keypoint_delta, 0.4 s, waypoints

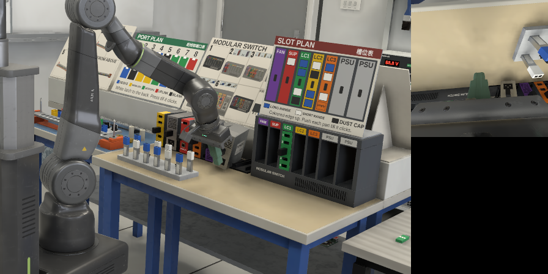R 68 494 1737, 27 89 36, -76 -3 65, 0. Base. Camera 574, 2 24 97, 100 -7 0

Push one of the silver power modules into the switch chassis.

R527492569487503519429486543 B500500500
